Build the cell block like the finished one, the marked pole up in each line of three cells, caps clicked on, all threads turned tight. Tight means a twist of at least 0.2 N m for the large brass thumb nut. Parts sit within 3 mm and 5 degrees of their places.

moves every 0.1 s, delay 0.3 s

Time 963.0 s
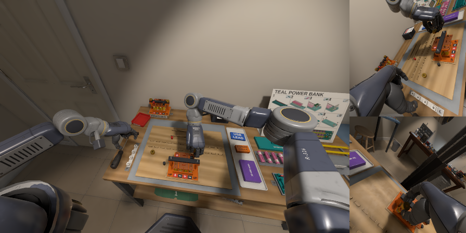C544 R524621319500600501517501401019t515528624i524562625m506563625r490541561l479540556e577554305 L444613327500600500429500430040t515491624i515415625m506456574r490460566l479461559e373561251

R502506491500488500500t500505499
R501510495
R500511498i500499500
R501507499500500500500
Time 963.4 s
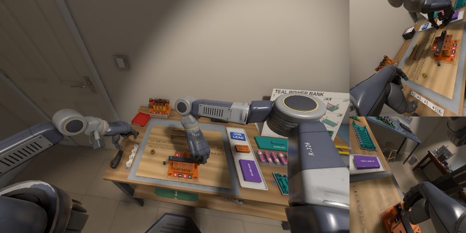C543 R525620313500600500548500412018t515529625i524562625m506563625r490541560l479541554e575551305 L444613327500600500429500430040t515491624i515415625m506456574r490460566l479461559e373561252

hold
Rl500500501
Rt500504499m500497499
R501500499r500500501l500499501
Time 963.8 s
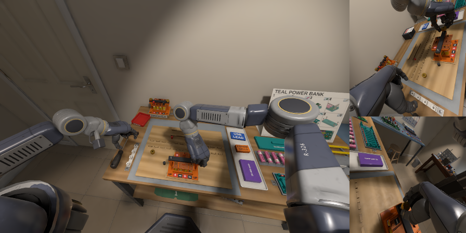C544 R525624312500600500551500414019t515529625i524562625m506563625r490541560l479541554e575553305 L444613327500600500429500430040t515491624i515415625m506456574r490460566l479461559e373561251

R502502500
R502504501
R502504501e499498500
R501503499e500500500
R501504499e500501500
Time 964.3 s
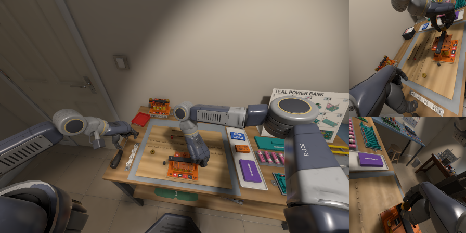C544 R525625312500600500551500414019t515528625i524562625m507563625r490541561l478540555e575554305 L444613327500600500429500430040t515491624i515415625m506456574r490460566l479461559e373561251

R501506499e498504501
Re500502500
Rt500505499
Rt500506499m500496499
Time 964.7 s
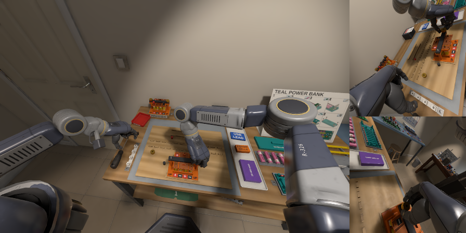C544 R526627313500600500551500414019t515528625i524562625m507563625r490541561l478540555e574554306 L444613327500600500429500430040t515491624i515415625m506456574r490460566l479461559e373561251

hold
R501501499500503500500r499500499l501501499
R501501499500516500500
R501500498500531500500t500505499m499497499e518505494
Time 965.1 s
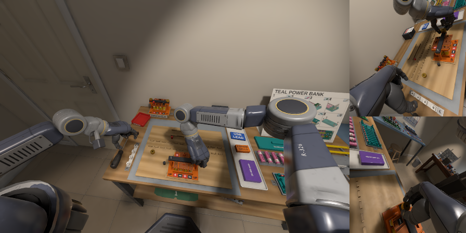C544 R526627313500600500551500414019t515528625i524562625m507562625r490541561l478540555e574554306 L444613327500600500429500430040t515491624i515415625m506456574r490460566l479461559e373561251

R501500499501541500500t501504499r500500501l500500501
R501500499501546500500l500499501e532504486
R501500499500547501500t502503499m500497499r500500502l500499501
R501500499500546501500e535503480
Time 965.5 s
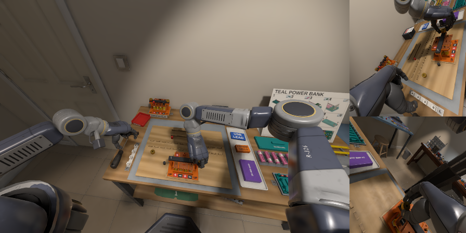C544 R526627312501600500512500401018t514529625i524561625m506563626r490541560l479541554e582556303 L444613327500600500429500429040t515491624i515415625m506456574r490460566l479461559e373561251

R501500499500543501500t501504499m500495498
R501500500500537501500t501505499i499498500r500500499e528497479
R501500500500522500500t501506499m500494498r500501498l501501499
R501499500501507500500r500501497l501501498
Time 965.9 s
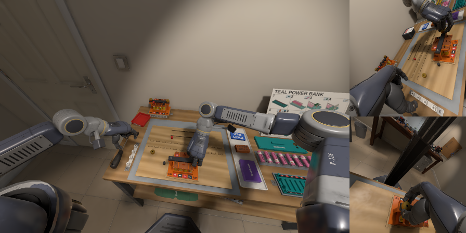C543 R525628312500600500445500417018t515529624i524561625m506563626r490541562l478540555e597558294 L444613327500600500429500430040t515491624i515415625m506456574r490460566l479461559e373561251

R501500500t500505499i500498499m500495498
Rt500504499
Rt500502499i500499499m500496498
Rr500500501l500500501 Lt500502501i501497501m500500505
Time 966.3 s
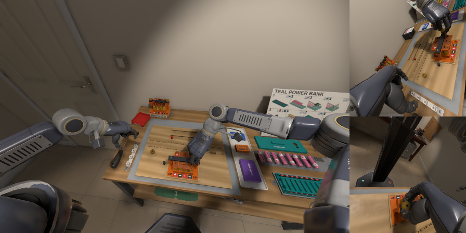C543 R525627312500600500430500429017t515530624i523561625m507563626r490542559l479541554e601556291 L444612327500600500429500429040t515491624i515415625m506456574r490460566l479461559e373561252

Ri500499500 Lt500509501i503490501m499498521
Lt500516500i505485500m498477542
Lt500517498i506486499m500445543
Lt500512498i506491499m501448527
Li504495499m502463507
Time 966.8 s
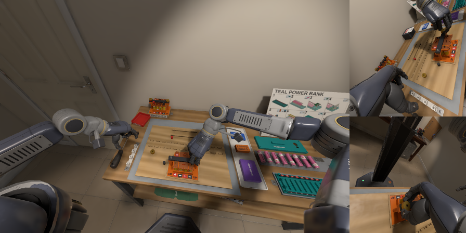C543 R525627312500600500430500429018t515530624i524562625m507563625r490542560l478541554e601556291 L444612327500600500429500430057t515500625i518405626m505453599r490460566l479461559e373561252

Lm501484499
Lm500492499
Li500499500
Rt500507499i499496499m499492498
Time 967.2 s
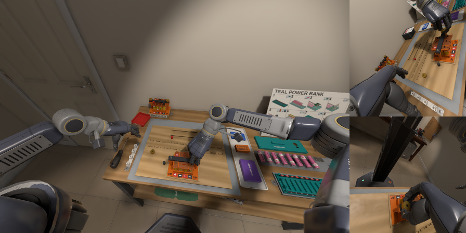C543 R525627312500600500430500429018t515530624i524562625m507564625r490542560l478541554e601556291 L444612327500600500429500430096t515512623i524395625m506397626r490460566l479461559e373561252

Rt500509498i499495498m499491497r500500498l500500499
Rl500501498
Rt500507498i499497499m500493497r500501497
Rm500494498l500501498
Rt499506499
Rt499505499i500497499
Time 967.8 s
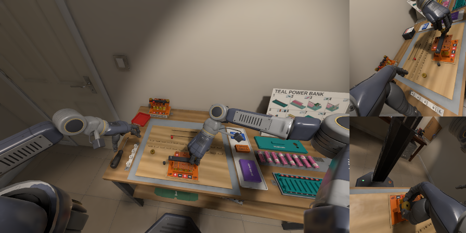C543 R525627312500600500430500429017t515530624i523561625m506563625r490542558l478541553e601556291 L444612327500600500429500430096t515512623i524396625m506393625r490460566l479461559e373561252

hold
Rt499505499i500498500
Rt499504499m500495498r500500501l501499501
R501500500500500500500t500503500i500499500m500496499 L501500499t500491501i500504500m500505500
Rt500501500m500499500l500500501 L503502499t500483501i500512500m500512500
Rt500499500i500501500m500501500r500500499l500501499 L505504500t500484501i500510500m500512500
Rt500498500i500502500m500502500 L507507502t500487500i500507499m500512500
Rt500497500i500503500m500503500l500500499 L510509503500501500500t500486500i500509499m500512500
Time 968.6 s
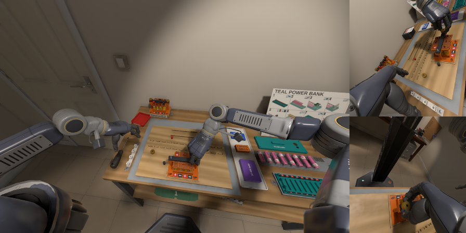C543 R525627313500600500430500429018t515530625i524562625m507564626r490542558l478541552e601556291 L445613327500600500429500429088t515503624i524402627m506399625r490460566l479461559e373561252

Rt500495500i500504500m500504500 L512512503t500486500i500511500m500512500
R500499498t500497500i500505500m500504500r500498503l501498502 L513514504t500487500i500511500m500512500
R500494498t500498500m500502499r500498507l500499502 L514514504i500512500m500512500
R501488498r500499506l501498505 L514513503501501500500t500499500i500511500m500511500
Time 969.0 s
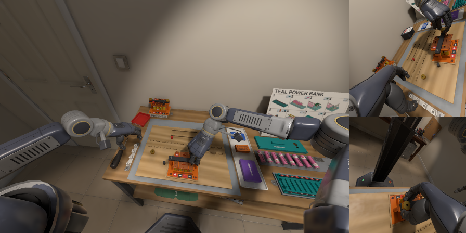C544 R525627313500600500430500429025t515526625i524565625m507567626r490542557l478542551e601556291 L448617328500600500428500430055t515485624i524415625m506415625r490460566l479461559e373563257

R501479498r500499503l500500504 L512512502t500499500i500505500m500505500
R502472499500502500500r500500502l500500502 L510510502t500501500m501500500
R507476499500507500500r500500502l500500502e509486490 L509509502t501492499i500503499m500503499r500500499l500500499
R513485498500513500500e514486484 L510510502500501500500t500498500i500502500m500502500r500499500l500500501
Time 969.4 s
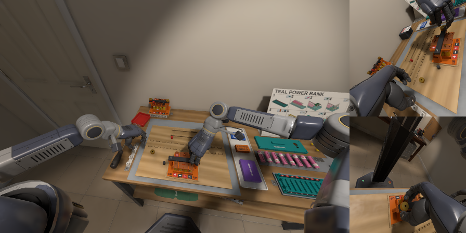C544 R525622312500600500430500429029t515525625i524569625m507569625r490540563l478540556e602554290 L454624330500600500428500431036t515479624i524428625m506429625r490460566l479461559e374566263

R519492497500520500500r500500502 L512511503t500492498i500505499m500505499r500499498l500500499
R525497497500525500500l500500502 L514513504t500502500i500500501m500500501r500500501l500500501
R528498497500528500500e528492460 L514514504i500499500
R529498497500530500500 L514514503500501500500
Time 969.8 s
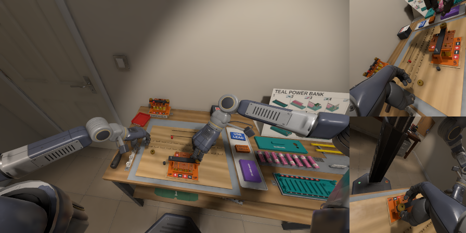C544 R531614312500600500417500444029t515524625i524569625m507569625r490540565l478540558e609548282 L459629332500600500427500432028t515474624i524431625m506431625r490459565l479461559e376569268

R529498497500530500500l501499501e524502455 L512513503m500499500
R527498497500529500500 L510511503
R523499497500525501500 L507507502
R520499497500521500500 L504505501
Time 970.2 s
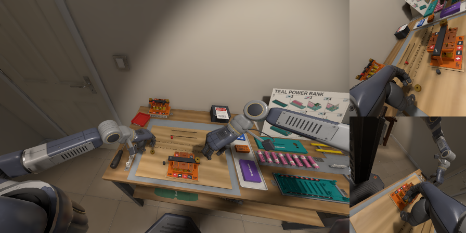C544 R543614311500600500401500486029t515524625i524569625m507569625r490540566l478539560e620547263 L464635334500600500426500432031t515476624i524430625m506430626r490460566l479461560e379574275

R520499498500521499500e505489471 L502502500e502498505
R522499498500523500500e505493468 Le501497504
R525498497500527500500e504498464
R528498497501530500500e502498461
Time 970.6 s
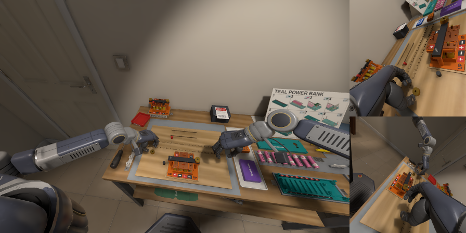C543 R553613311500600500403500523029t515524625i524569625m507569625r490540566l479539560e624544248 L467638335500600500426500432032t515476624i524430625m506430626r490460566l479461560e380576277

R529498497501530500500e499494463
R528498497500529500500e497493467 L500500499
R524498497500526500500e496498474
R519499498500522500500e498503479
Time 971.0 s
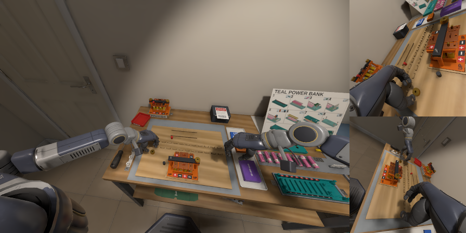C543 R565613310500600501422499563029t515524625i524569625m507569625r490540566l479539560e625543230 L467638335500600500426500432032t515476624i524430625m506430626r490460566l479461560e380576278

R513499498500515500500e498501488
R508499498500509500500
R504499499
hold
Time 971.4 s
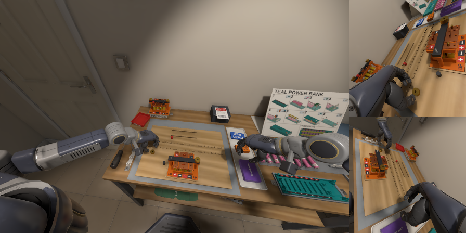C543 R574613309499600500447499585029t515524625i524569625m507569625r490540566l479539560e623543221 L467638335500600500426500432032t515476624i524430625m506430626r490460566l479461560e380576278

hold
L500504499
L500508499500501501500
L500514500
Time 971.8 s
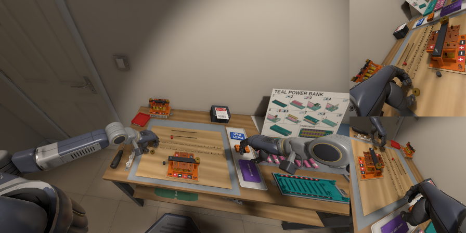C543 R575613309500600500450499586029t515524625i524569625m507569625r490540566l479539560e623542220 L467638335500600500426500432032t515476624i524430625m506430626r490460566l479461560e380576278

L500518501
L500516500
L500512499
L500508499
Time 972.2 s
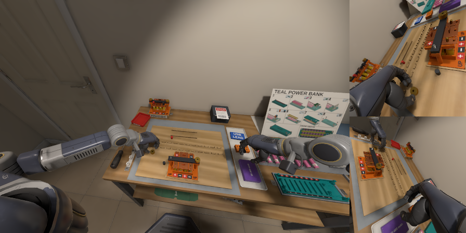C543 R575613309500600500450499586029t515524625i524569625m507569625r490540566l479539560e623542220 L467644336499600500426499433032t515476624i524430625m506430626r490460566l479461560e381579278

L500506499
hold
hold
L499501499
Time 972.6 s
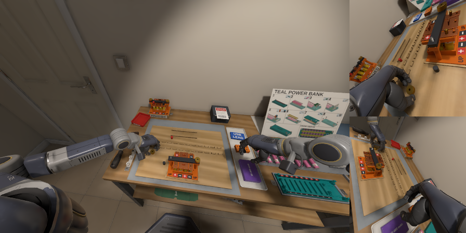C543 R575613309500600500449499586029t515524625i524569625m507569625r490540566l479539560e623542220 L467648336500600500426500433031t515476624i524430625m506430625r490460566l479461560e382582278

Lt500501501
Lt500497500i500503500m500504500
Lt500496500
L499501499t500496500i500504500m500505500
Lt500495500i500504500m500505500
Li500504500
Lt500497500i500501500m500501500
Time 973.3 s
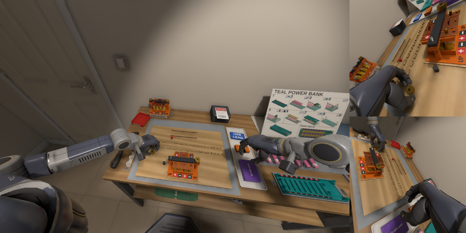C543 R575613309500600500449499586029t515524625i524569625m507569625r490540566l479539560e623542220 L467648336500600500426500433027t515475624i524433625m506434625r490460566l479461560e382582278

L500500500501500500500t501486497i499505499m500506498r500500498l500500498
Lt502474492i499510497m499511495r500500497l501500497
Lt502475491i499510497m499512495r500500497
Lt500486496i499505499m500508497r500500497l501499497
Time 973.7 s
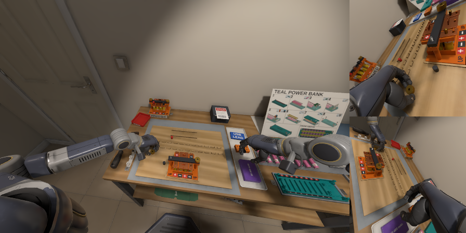C543 R575613309500600500449499586029t515524625i524569625m507569625r490540566l479539560e623542220 L467648336499600500426499433020t516472624i523437625m506437625r490460566l478461560e382582278

Lt500490497i499503499m500506498r500500497
L500496499t499494498i499502499m500504498r500500497l500500498
L499492499t499495499i500501500m500503499r500500497l500500498
L500483499t499496499m500504499l500500498
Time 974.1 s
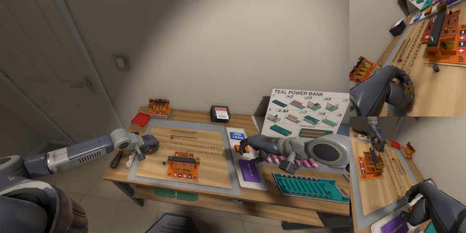C543 R575613309500600500449499586029t515524625i524569625m507569625r490540566l479539560e623542220 L467648336499600500426500433017t516469624i523438625m506438625r490460562l479460556e382582278

L502475497500498500500t500495499r500499498l500499498e498487504
L511472491499490500500l500499498e500495506
L520472486499481500500t500496499e508509512
L525475486500476500500r499499499e517517522
